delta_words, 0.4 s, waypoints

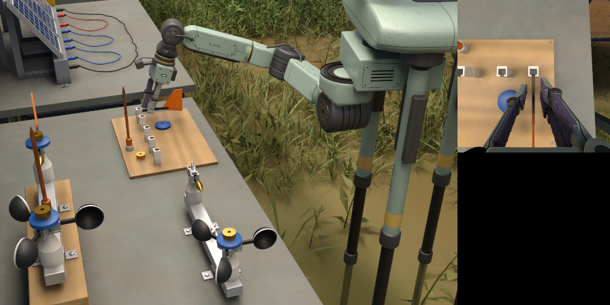R -252 807 1661, -33 94 -10, -30 0 95, 24. Base. Camera 859, 0 51 86, 100 1 0

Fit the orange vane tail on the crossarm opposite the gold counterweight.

R right 1 down 8 B500500500
